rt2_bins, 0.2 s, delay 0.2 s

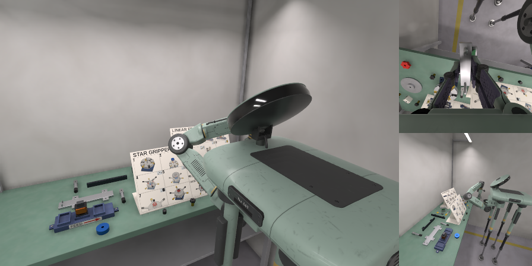R 368 -176 1095, 1 -2 -100, -21 98 -2, 22. Base. Camera -317 468 1580, 84 -44 -33, -46 -89 3

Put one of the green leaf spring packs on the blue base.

0 128 169 126 128 128 125 255 128 128 128
